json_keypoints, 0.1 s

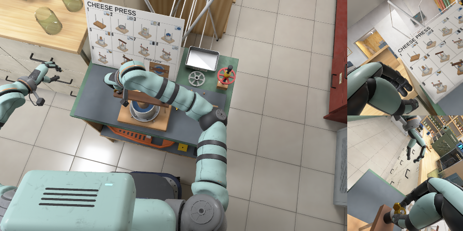R 476 83 236, 1 1 -100, 39 92 1, 6, tips 13 26 104, 13 52 106, 6 37 57. L 537 332 204, 37 -28 -89, -89 17 -42, 15, tips 13 -25 104, 18 -53 105, 4 -53 105. Base. Camera 132 -151 1069, 29 2 -96, 6 -100 0
{"right": {"points": [474.2, 82.3, 356.3, 470.8, 71.5, 236.1, 481.0, 95.4, 236.5], "thumb": [13.5, 25.8, 104.4], "index": [13.5, 52.3, 105.8], "middle": [5.7, 36.5, 56.6]}, "left": {"points": [492.8, 364.9, 310.3, 521.1, 334.6, 196.3, 552.5, 328.5, 211.2], "thumb": [12.9, -25.3, 104.1], "index": [17.7, -53.1, 105.1], "middle": [3.6, -53.2, 105.3]}, "base": [0.0, 0.0, 0.000]}

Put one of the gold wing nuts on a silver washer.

{"right": {"points": [474.4, 82.3, 356.6, 470.4, 69.7, 236.4, 482.0, 97.1, 236.8], "thumb": [13.4, 22.8, 104.3], "index": [13.5, 54.2, 105.8], "middle": [5.7, 36.4, 56.7]}, "left": {"points": [493.1, 364.9, 310.3, 521.3, 334.7, 196.2, 552.8, 328.6, 211.1], "thumb": [12.9, -25.2, 104.1], "index": [17.7, -53.2, 105.1]}, "base": [0.1, 0.1, 0.000]}
